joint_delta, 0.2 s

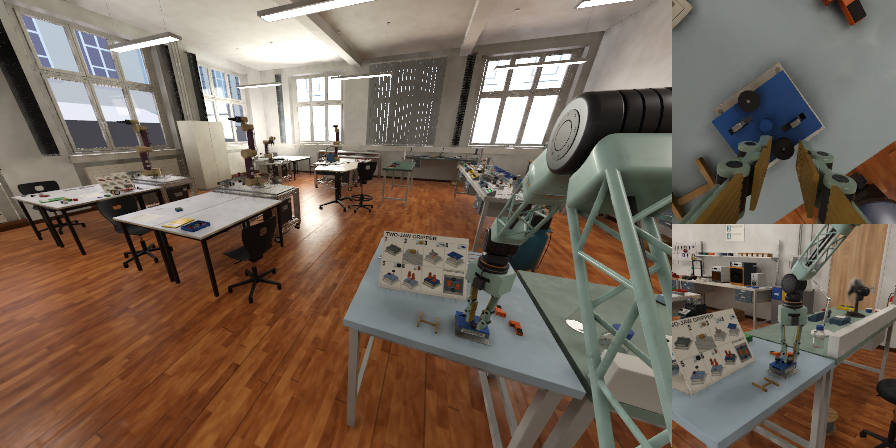R joints 10 44 96 0 40 42, 841 -146 89, 0 0 -100, -79 -61 0, 31. Torso joints 143. Base. Camera 71 231 761, 90 21 -38, 23 -97 0

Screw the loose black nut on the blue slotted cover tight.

R500499499500502500500 B500500500
